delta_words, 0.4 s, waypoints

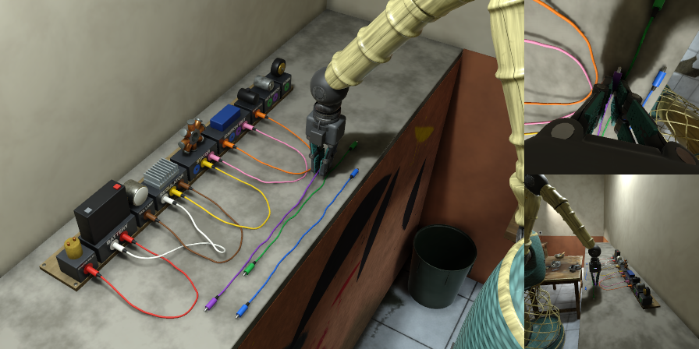R 151 995 1136, 0 100 1, 85 1 -52, 10. Base. Camera 2053, 0 67 74, 100 0 0

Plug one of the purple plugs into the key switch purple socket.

R left 13 up 36 away 77 ccw 28 tipright 1 close 10 B500500500
